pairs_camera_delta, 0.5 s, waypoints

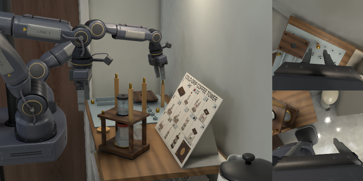R -175 37 1352, 1 96 29, -1 29 -96, 110. L 129 -76 2117, 18 90 39, 52 24 -82, 39. Base. Camera 712, -1 -96 -28

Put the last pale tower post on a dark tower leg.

R: position x=+0 y=+0 z=+0 | L: position x=+14 y=+65 z=+24 rotation rx=-0.5 ry=+0.0 rz=+0.0 | base forward=+0 left=+0 turn_left=+0.0
